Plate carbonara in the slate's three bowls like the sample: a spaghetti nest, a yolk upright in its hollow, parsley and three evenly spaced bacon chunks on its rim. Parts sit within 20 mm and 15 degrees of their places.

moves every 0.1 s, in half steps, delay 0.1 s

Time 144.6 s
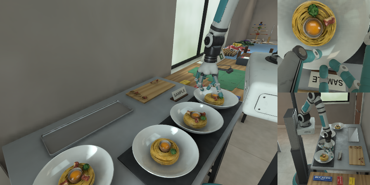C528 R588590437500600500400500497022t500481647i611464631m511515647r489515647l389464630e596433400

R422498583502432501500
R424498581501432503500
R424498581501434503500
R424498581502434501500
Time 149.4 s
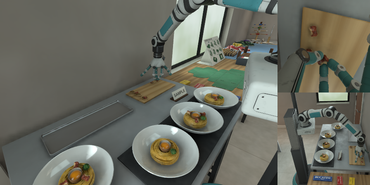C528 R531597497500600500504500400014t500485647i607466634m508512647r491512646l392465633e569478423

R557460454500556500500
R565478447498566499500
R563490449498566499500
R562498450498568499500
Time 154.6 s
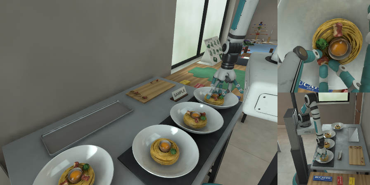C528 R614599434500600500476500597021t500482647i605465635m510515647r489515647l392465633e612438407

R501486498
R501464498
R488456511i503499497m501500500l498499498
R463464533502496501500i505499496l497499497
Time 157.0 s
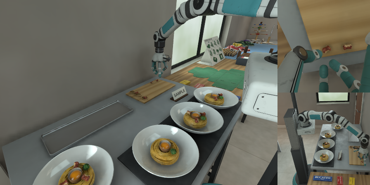C528 R534595512500600499406500535021t500482647i613464629m511515647r489515647l387463629e572490427

hold
hold
hold
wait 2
R501496498
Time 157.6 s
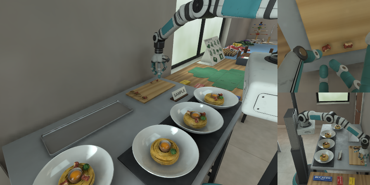C528 R534595513500600500406500535021t500482647i613464629m511515647r489515647l387463629e572491427

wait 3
R499510494t500497500m501502500r498502500
R496524492
R494536491t500498500
R496538492
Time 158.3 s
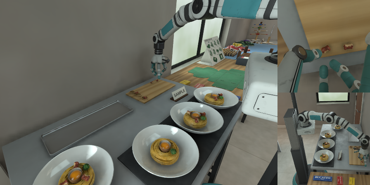C528 R533599512500600500406500535025t500479647i613464629m512517647r488516647l387463629e572494427

R499536494
R501528496
R502520497
R501514498
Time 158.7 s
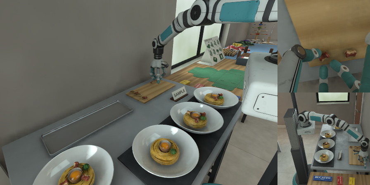C528 R533606511500600500406500535026t500479647i613464629m512517647r487517647l387463629e571499428

hold
hold
hold
Rt500504500m498496500r502497500
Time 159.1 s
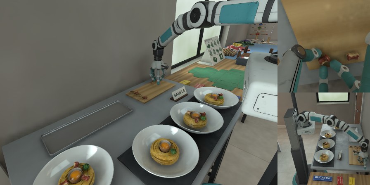C528 R533608511500600500406500535026t500479647i613464629m512517647r487517647l387463629e571500428

Rt500505500m497495500r503496500
Rt500505500r503496500
Rt500505500m496495500r504496500
Rt500505500m496495500r504496500
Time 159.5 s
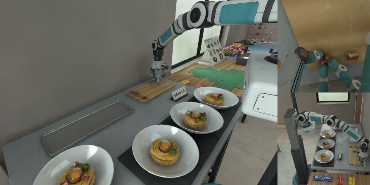C528 R533608511500600500406500535017t500484647i613464629m510513647r490514647l387463629e571500428

Rt500501500m496495500r504495500
Rt500503498m498497498r501497498
Ri498500502l503501502
R502486497i497501502r500499498l504501503
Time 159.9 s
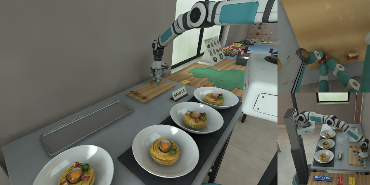C528 R533608511500600500406500535013t500485647i613464629m508511648r492511647l388464630e571500428

R502464497i497501503m500498498l505502504
R499442490i498501502l503501503
R500434476i496501503
R500438454500504500500i498500501m500497499l502501502
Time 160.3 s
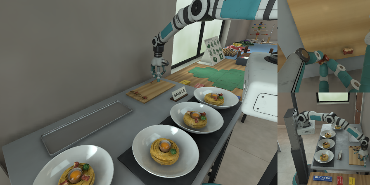C528 R533598509499600500406499535013t500485647i609465633m508512647r492512647l392465634e571488426

R501452431500508500500
R498466410498512499500i499500501r500498499
R498480395498514499500
R499490386500518500500
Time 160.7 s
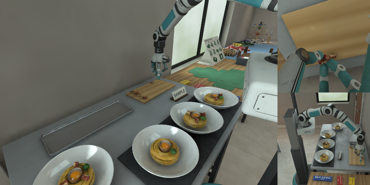C528 R533591492500600500410499543013t500485647i607465634m508512647r492512647l394466635e571467419

R498496381500520500500
R499498379498522499500
R499498379497522501500i501500499r499498500
R499498379497522501500
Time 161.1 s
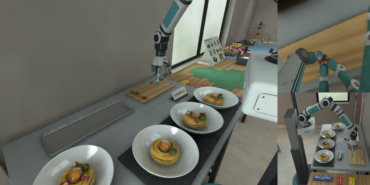C528 R532590467500600501417499556013t500485647i606465635m508512647r492512647l394466635e569452408

R499498379498520499500
R498498381498520499500i499501501
R498498381499522502500
R500500382499522502500
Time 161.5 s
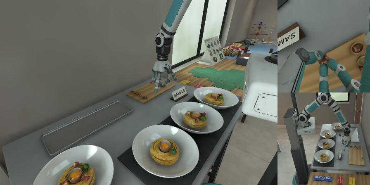C528 R531590442500600501427499569013t500485647i606466635m508512647r491512647l394466635e567442397

R500500382498520499500
R500498382498520499500
R498498381499520502500
R500498382499522502500
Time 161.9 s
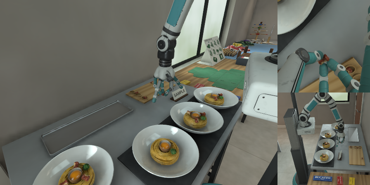C528 R531590416500600501439499579013t500485647i606466636m508512647r491512647l394466635e565436386

R500498382497522501500
R500498382497520501500
R500500382500520500500
R500500382500522500500
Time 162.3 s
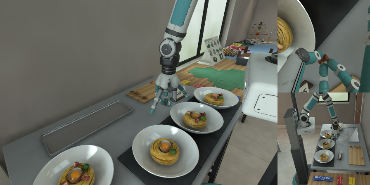C528 R531590394500600501450499587013t500485647i606466636m508512647r491512647l394466635e563433376

R500498382497522501500
R500498382497520501500
R500500382497520501500
R499502386499518502500
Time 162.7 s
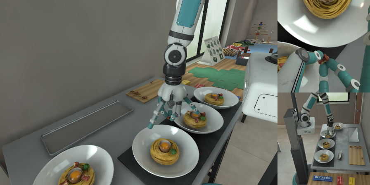C528 R530590366500600501465499594013t500485647i605466636m508512647r491512647l394466635e559430359

R501506392499514502500
R500510411
R500516440
R500514468497502501500
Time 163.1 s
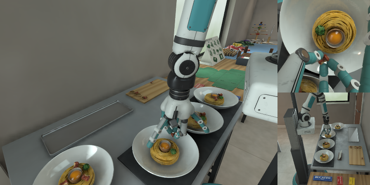C528 R530593347500600501471499596013t500485647i605466636m508512647r491512647l394466635e556431347

R501508488
hold
hold
hold
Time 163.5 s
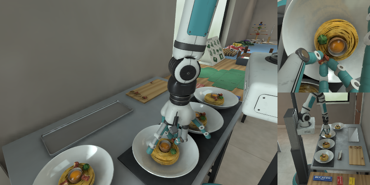C528 R530594345500600500472500596013t500485647i605466636m508512647r491512647l394466635e555432346

hold
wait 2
R503498502
hold
hold
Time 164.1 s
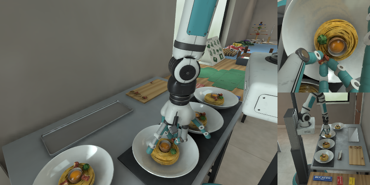C528 R530594345500600500472500596013t500485647i605466636m508512647r491512647l394466635e555432346

R502500501
hold
R503502502500504500500
R503506502500508500500
R503514502500508500500
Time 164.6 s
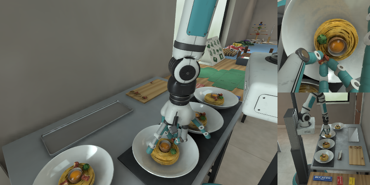C528 R530594346500600500474500597013t500485647i605466636m508512647r491512647l394466635e554433346

R503522502
R503520502
R502514501
hold
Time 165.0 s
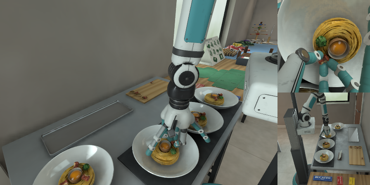C528 R530599346500600500476500597013t500485647i605466636m508512647r491512647l394466635e550436346

R503500499
hold
hold
Rm500498499r500498499
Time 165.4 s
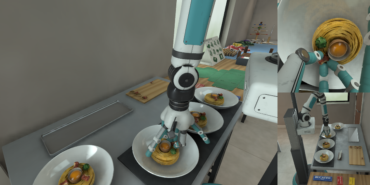C528 R530599346500600500476500597013t500485647i605466636m508512647r491512647l394466635e550436346

Rt500501500m500499500r500499500
Rt500499500m500501500r500501500
Rm501501500r499501500
Rt500499500r499501500
Rt500499500m501501500r498501500
Rt500497500m502502500r498503500
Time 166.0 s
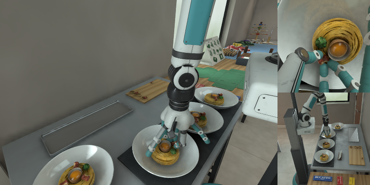C528 R530599346500600500476500597016t500484647i605466636m509513647r491513647l394466635e550436346

Rm502502500
Ri503499498m502502500r499502500l498499498
Ri505498496r499500500l496498496
R502494501i505498495l495498495
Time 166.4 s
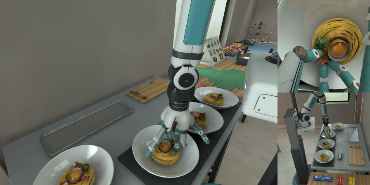C528 R530599346500600500476500597022t500481647i608465634m511515647r489516647l393465634e550436346

R502476501i504498496l495498496
R504456505
R502458533t500501500
R502472564500498500500i504499496
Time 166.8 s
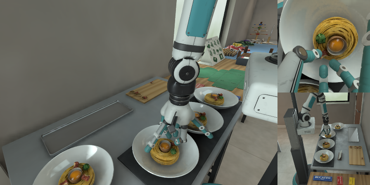C528 R530592348499600500476500597022t500481647i609464632m511515647r489515647l387463629e556431348

R498486593500494500500
R497492609500490500500
R497496616500488500500
R498498617501486498500
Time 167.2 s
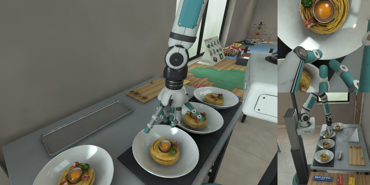C528 R529590370500600499470501596021t500482647i610464632m511515647r489515647l387463629e559431362

R497498619503486499500
R498498617502486501500
R498498617502486501500
R498500617503484499500
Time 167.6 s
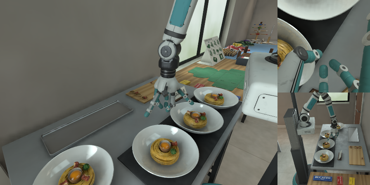C528 R528590394499600499461500592021t500482647i610464632m511515647r489515647l387463629e561433375

R498500617503484499500
R497498616502486501500
R498498614500486500500
R499498615501486498500
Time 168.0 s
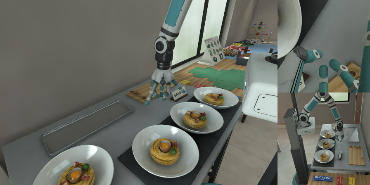C528 R527590419499600499451501587021t500482647i610464632m511515647r489515647l387463629e563438387

R498498617503486499500
R497498616502486501500
R498500614502486501500
R498500614503486499500
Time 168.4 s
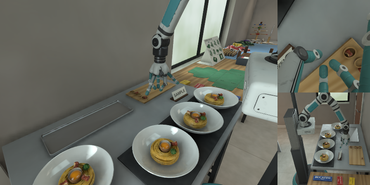C528 R526590444499600499442500581021t500482647i610464632m511515647r489515647l387463629e565445398

R498498614503486499500
R498498614500486500500
R498498614500486500500
R496498613502486501500
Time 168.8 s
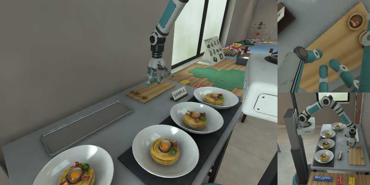C528 R525590469500600499433501575021t500482647i610464632m511515647r489515647l387463629e566456409

R496498613502486501500
R497502611502486501500
R497506604503490499500
R496512592503494499500
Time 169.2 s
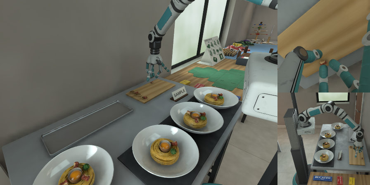C528 R525591492500600499427500568021t500482647i610464632m511515647r489515647l387463629e567472419

R499516567
R500520539
R499512516
hold
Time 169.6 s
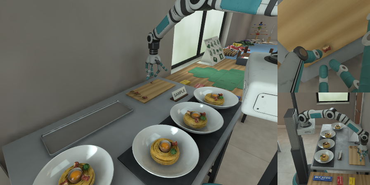C528 R524595503500600500426500567021t500482647i610464632m511515647r489515647l387463629e567484423

R501496498
hold
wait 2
R501498496
hold
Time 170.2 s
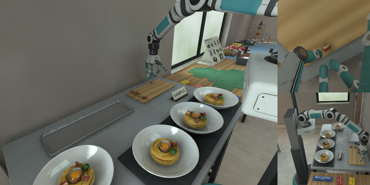C528 R524595503500600500426500567021t500482647i610464632m511515647r489515647l387463629e567484423

hold
hold
R498512496t500497500m501502500r499502500
R493526496
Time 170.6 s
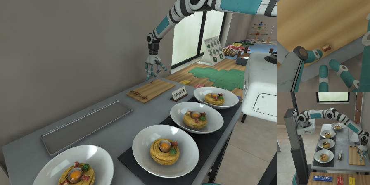C528 R524596502500600500426500567022t500482647i610464632m511516647r488515647l387463629e567484423

R492536494
R492536497
R495534497
R498528499
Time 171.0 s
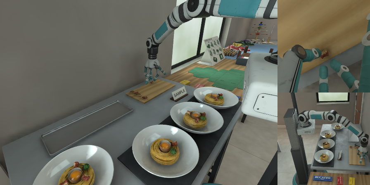C528 R522604502500600500426500567026t500479647i610464632m512517647r488517647l387463629e565491424

R501520498
R502514497
R501506498m500500499
hold
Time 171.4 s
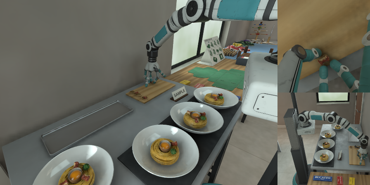C528 R522608502500600500426500567026t500479647i610464632m512517647r488517647l387463629e565494424

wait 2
Rt500504499m498497500r503496499
Rt500506500r504495500
Rm498496501
Rt500505500m497496500r503496500
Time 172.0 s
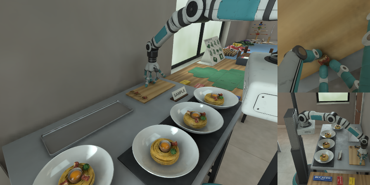C528 R522608502500600500426500567019t500483647i610464632m511515646r490514647l387463629e565494424

Rt500506500m497496500r504495500
Rt500501499m496495499r501499499
Rt500503498i503499497m498497498r502497498
Ri501500499m499498498l502501502
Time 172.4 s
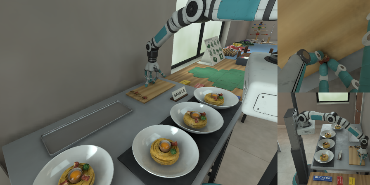C528 R522608502500600500426500567014t500485648i610464632m509512648r492512648l387463629e565494424

R501486498l503501502
R501462498i500500499m500499499r501498499l503501503
R502438494
R502424487500498500500i501499499l504501503
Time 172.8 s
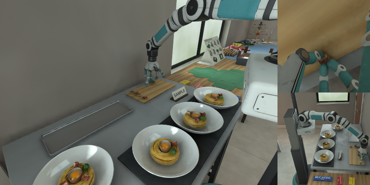C528 R522603502500600500426500567014t500485647i607465634m509513647r492512647l390464632e566488424

R500430464l501501501
R498450431500496500500
R498472402500492500500r500497499l502501501
R499488386500490500500
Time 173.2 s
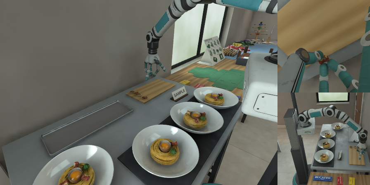C528 R522591492500600501424499565014t500485647i607465634m509513647r492512647l392465633e566469417

R498496378498490499500
R499498376498490499500
R499498376500488500500
R501500377499488502500
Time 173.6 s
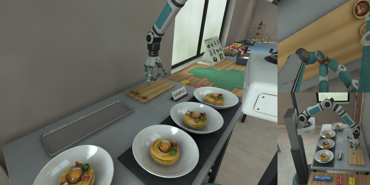C528 R521590467500600501420499559014t500485647i607465634m509513647r491511647l395466635e564454406

R499500379497490501500
R498498378498490499500
R498498378498488499500
R499498379498488499500
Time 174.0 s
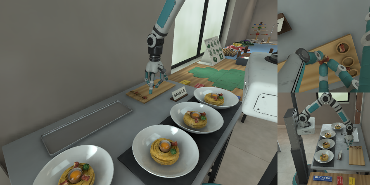C528 R521590441500600501415499552014t500485647i607465634m509513647r491511647l395466635e562444395

R498498381499490502500
R498498381499488502500
R499498379498488499500
R499500379498488499500
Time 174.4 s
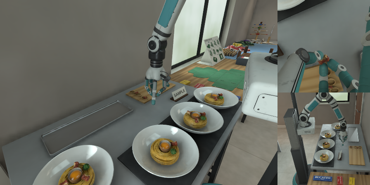C528 R520590418499600501411499546014t500485647i607465634m509513647r491511647l395466635e560439386

R499500379499490502500
R499498379499490502500
R499498379498488499500
R498498381498488499500
